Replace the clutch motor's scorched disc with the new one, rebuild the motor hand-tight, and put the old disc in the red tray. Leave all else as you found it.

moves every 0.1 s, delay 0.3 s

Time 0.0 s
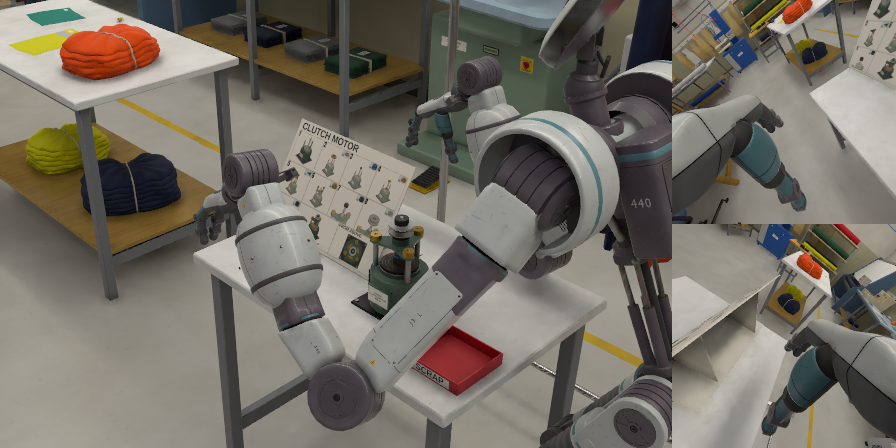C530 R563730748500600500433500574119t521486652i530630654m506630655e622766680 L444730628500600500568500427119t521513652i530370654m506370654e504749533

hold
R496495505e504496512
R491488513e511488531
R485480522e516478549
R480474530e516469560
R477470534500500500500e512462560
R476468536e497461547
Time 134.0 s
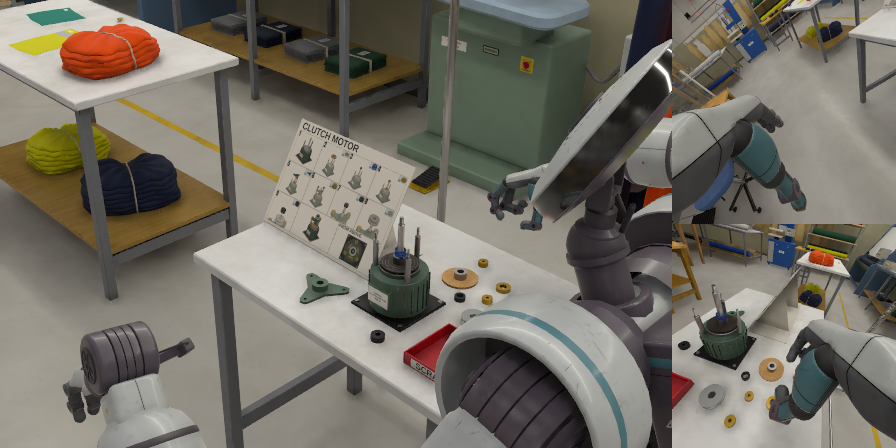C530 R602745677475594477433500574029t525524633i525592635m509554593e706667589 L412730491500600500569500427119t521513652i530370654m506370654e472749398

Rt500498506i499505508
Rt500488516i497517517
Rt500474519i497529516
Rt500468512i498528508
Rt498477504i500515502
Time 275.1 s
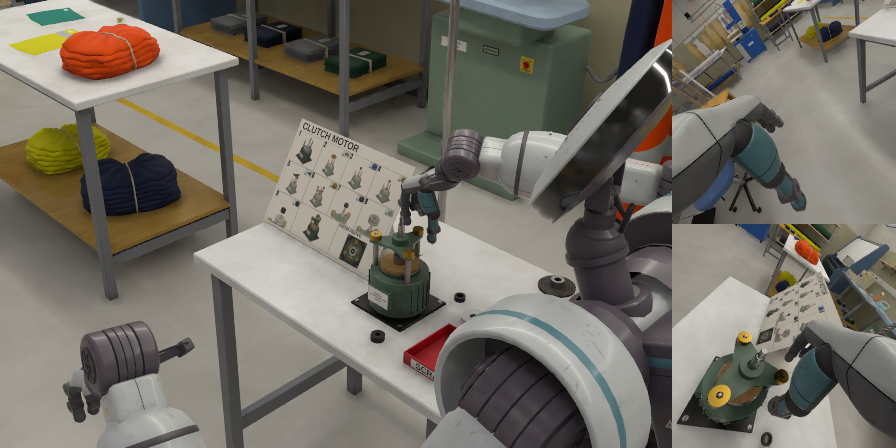C530 R547743672500600500449500586048t521510653i522605654m509554593e669690607 L412730492500600500569499427119t521513652i530370654m506370654e472749398

R499501500499470500500t501506492i501494492
R500501501499464500500i501495491
R499500501499464501500i501496492e501495501
R499501501499464501500t500503494i501496492
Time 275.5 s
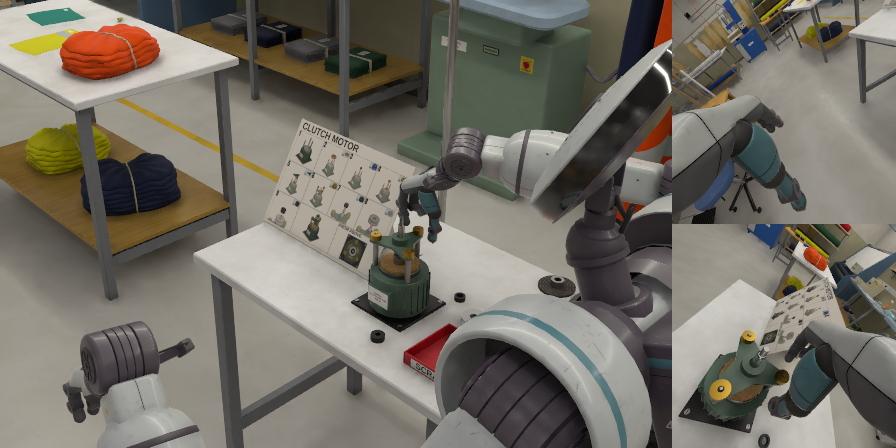C530 R547743672501600500438500578044t522513652i522601651m509554593e669689607 L412730491500600500569500427119t521513652i530370654m506370654e472749398

R499502501499464501500t501506490i501496492
R498504501499464501500t501506490i501496494
R498504501499466501500t501504493i501496497
R499505500499478501500t501504497i501496499
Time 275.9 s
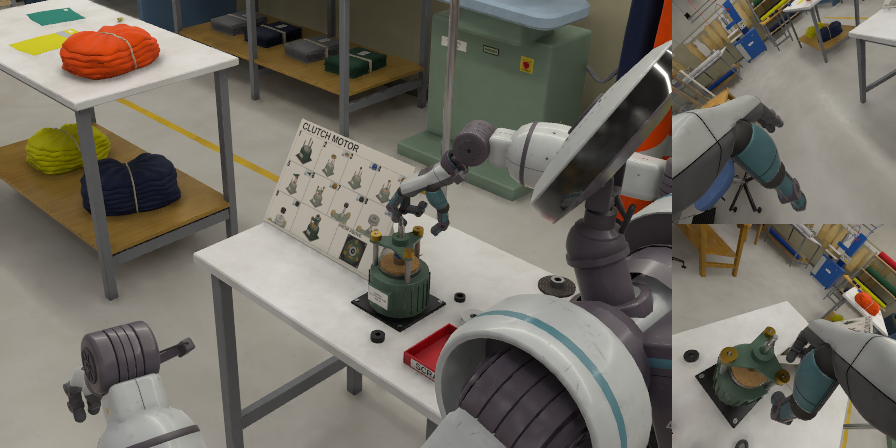C530 R547743672501600501407501537035t523518643i523595640m509554593e670688607 L412730491500600500569500427119t521513652i530370654m506370654e472749398

R499504500i501496500
R500504500t500503499i500495500
R500504500500500499500i500495500
R500505500t500503500i501495500
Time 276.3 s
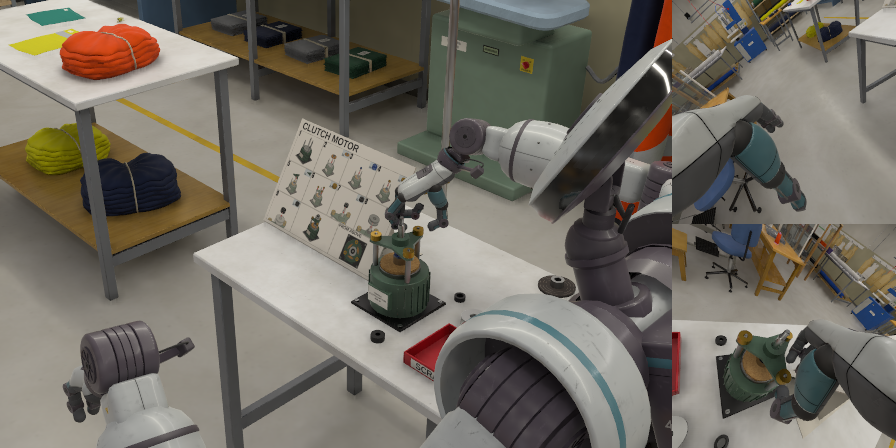C530 R546745672500600500400500499026t524525634i525590635m509554593e663691609 L411730492500600500569499427119t521513652i530370654m506370654e472749398

R500505500t500504500i501495500
Rt500504500i500495500
R501502500t500504500i500495500
Rt500504500i500495500
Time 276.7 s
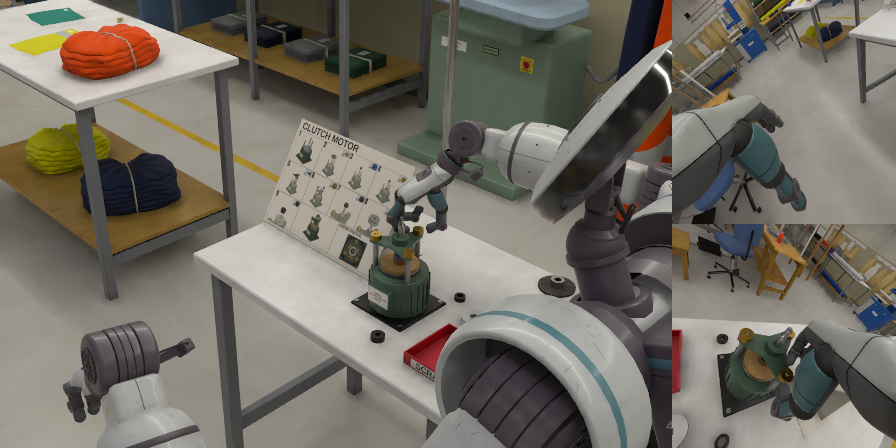C530 R546747672500600500400500499020t524528633i526583635m509554593e662692609 L412730491500600500569500427119t521513652i530370654m506370654e472749398

Rt500504500i500495500
R500501500t500504500i500496501
Rt500499499i500500501
Rt501509496i502492496m500500498
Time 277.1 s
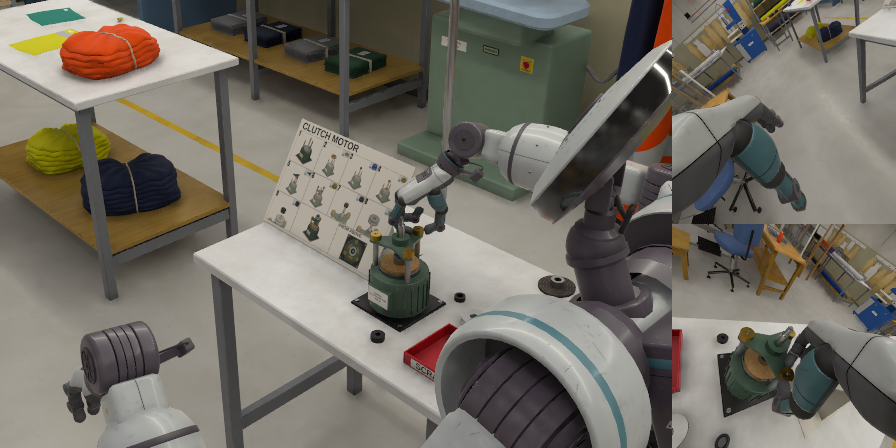C530 R546747672500600500400500499012t524533634i526577635m509554593e662692609 L412730491500600500569500427119t521513652i530370654m506370654e472749398

Rt502519491i503483490m500500496
Rt503526488i505477485
R500501500500502500500m500500496
R501501500500515500500t503526488i506475485m500500496
R501501500500528499500i505475485m500500496
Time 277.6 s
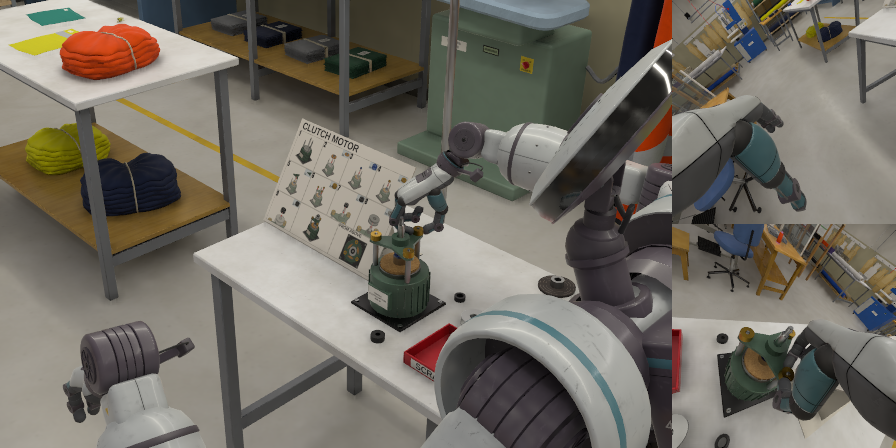C530 R546748672500600500400500499008t524536633i527575635m509554590e662693609 L412730492500600500569500427119t521513652i530370654m506370654e472749398

R502501499500535499500m500500496
R502502499501536499500
R501502498501537499500i505474484m500500496e509510494
R501502498501537499500
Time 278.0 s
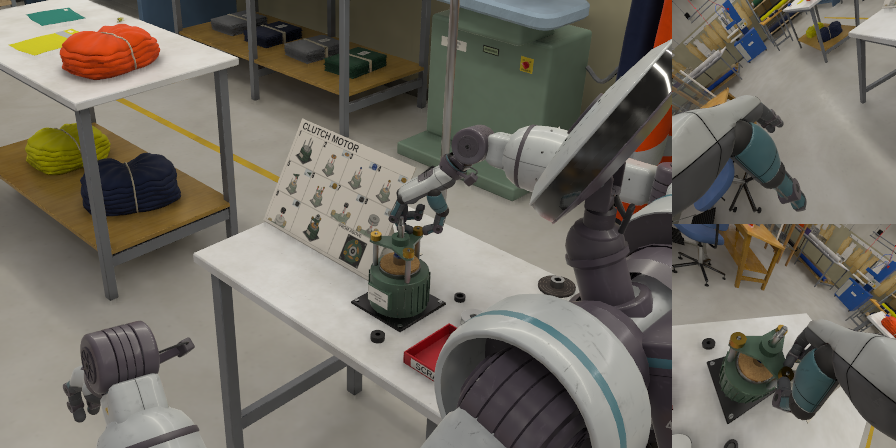C530 R547747673500600500403500525007t525537633i527576635m509554585e666691608 L412730492500600500569500427119t521513652i530370654m506370654e472749398

R500502498500528499500
R500502498500513499500m500501498
hold
hold
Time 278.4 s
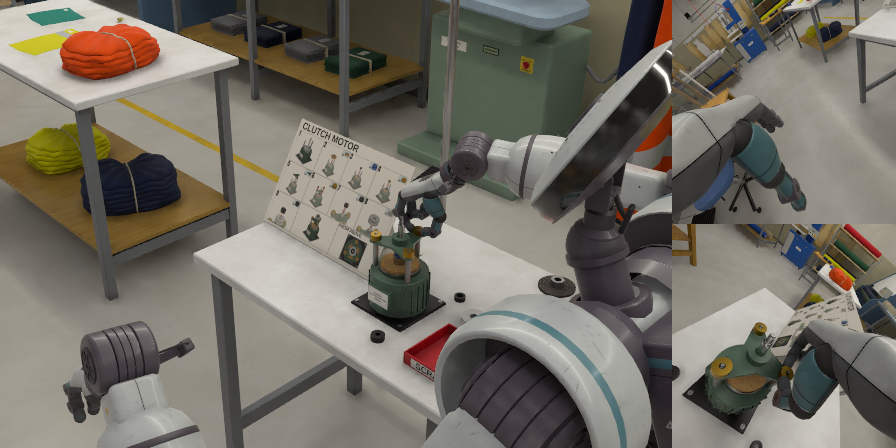C530 R547747672499600500428499570007t526538633i527576636m509554581e671693606 L412730492500600500569500427119t521513652i530370654m506370654e472749398

R500502498499515499500
R501502498499531499500
R501502497500539499500
R500501497500539498500
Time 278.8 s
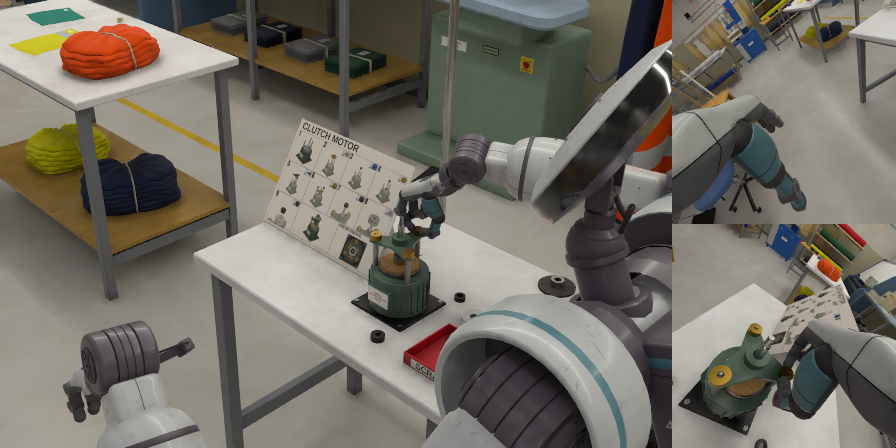C530 R547747672499600500434499575007t526538633i527576636m509555579e671694606 L412730492500600500569500427119t521513652i530370654m506370654e472749398

R500501497500539498500
R500501497500536499500
R499501497500523499500t501523488i506473483
R499501498499509499500
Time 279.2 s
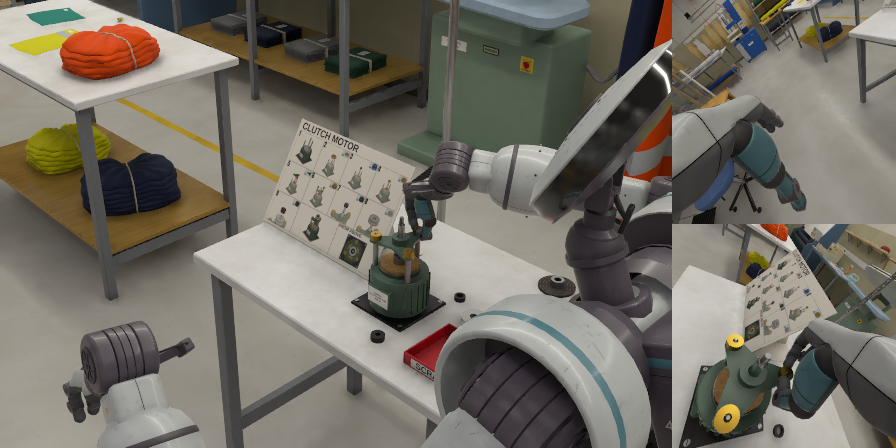C530 R548747672499600500482499598007t526538633i526576636m509555579e664698607 L412730492500600500569499427119t521513652i530370654m506370654e472749398

hold
hold
R499500498t500518492i504479488
R499499498t500506498i502492497
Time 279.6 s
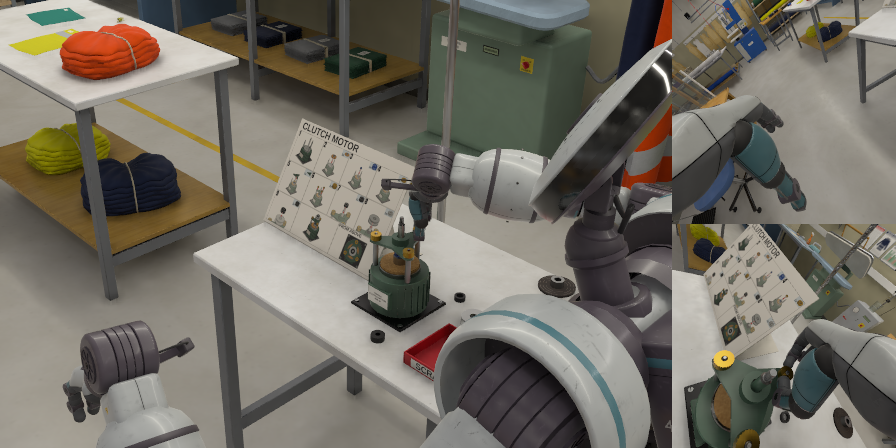C530 R548748672500600501509499600007t526538633i526576636m509555579e656702608 L412730492500600500569499427119t521513652i530370654m506370654e472749398

Rt500499500i499500500
Ri498501500
Rt500499500
R500498499t500499499i499500499
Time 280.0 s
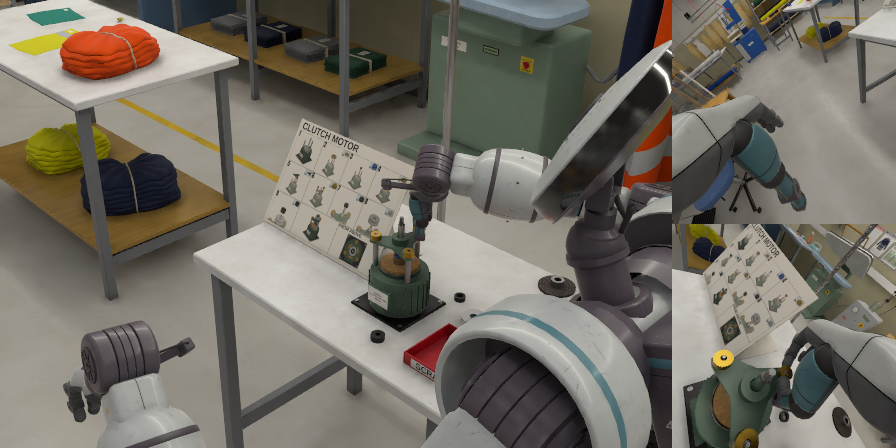C530 R548747672500600501509499600008t526538633i528576636m509555579e655702608 L412730492500600500569500427119t521513652i530370654m506370654e472749398

R500489500t500497500i499502499
R500478500500499500500t500493501i499508499m500499504
R500464500t499493501i499509499m500500507
R497457499500498500500t499496500i499506500m500500507e496483506
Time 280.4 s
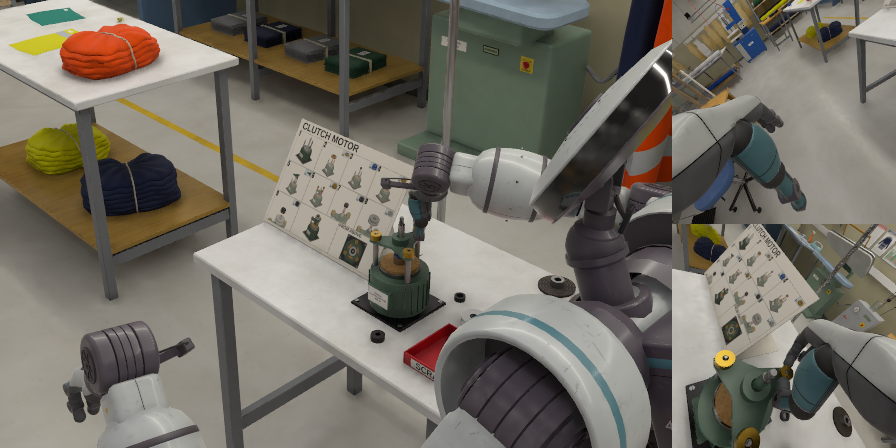C530 R548747671500600500509500600010t526536633i526579636m509555579e655702608 L412730492500600500569500427119t521513652i530370654m506370654e472749398

R483464497500488500500t499500500i500501500m500500508
R467477494500477500500m500500507
R456491491499469500500t499501500m500500505
R452499491499467500500
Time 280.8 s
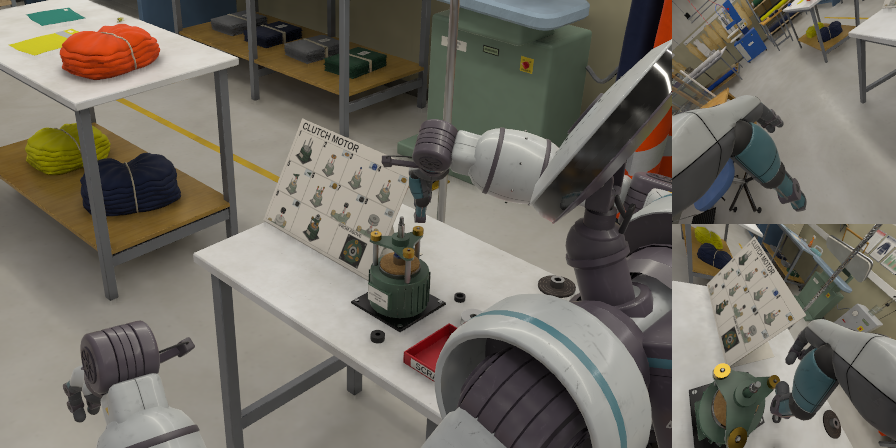C530 R547732671500600500506500600021t525529634i525587635m509555586e655698610 L412730491500600500569500427119t521513652i530370654m506370654e472749398

R459514492500471500500
R469528494500478501500e491509499
R484538497500487501500m500500501
R495539499
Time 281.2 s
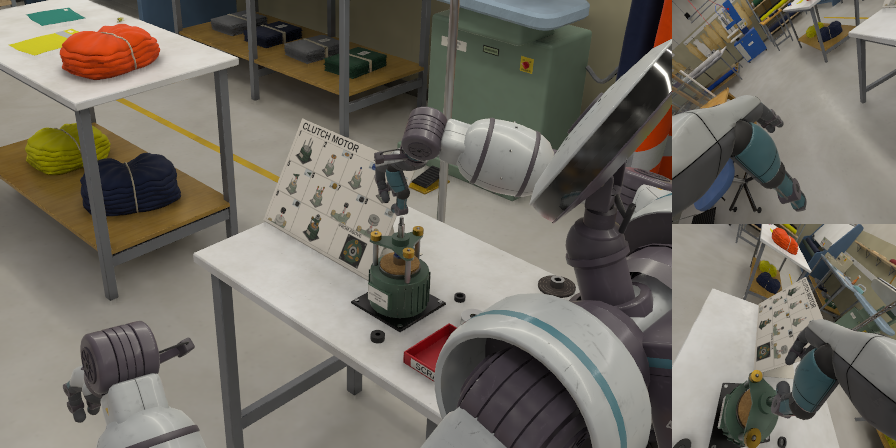C530 R529728668501600500463501593019t524530634i525586635m509555592e648696611 L412730492500600500569499427119t521513652i530370654m506370654e472749398

R500534499
R500524500
R500512500
hold
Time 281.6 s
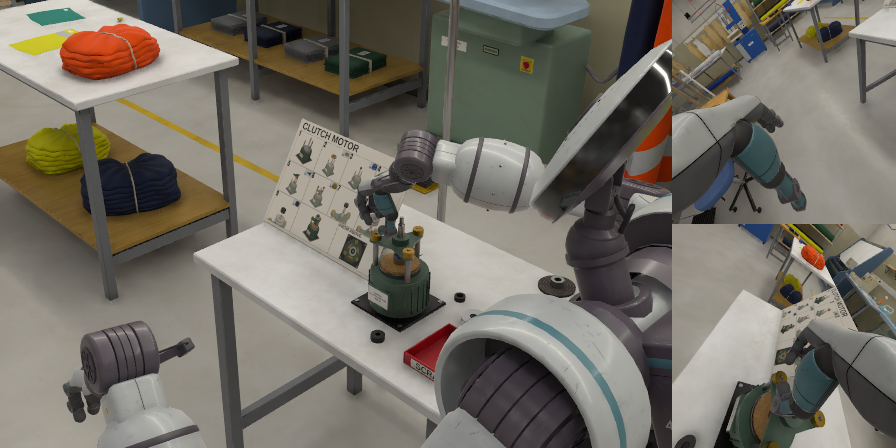C530 R523743666501600500449501586019t524531634i525586635m509555593e646701610 L412730492500600500569500427119t521513652i530370654m506370654e472749398

R500500500
hold
hold
hold
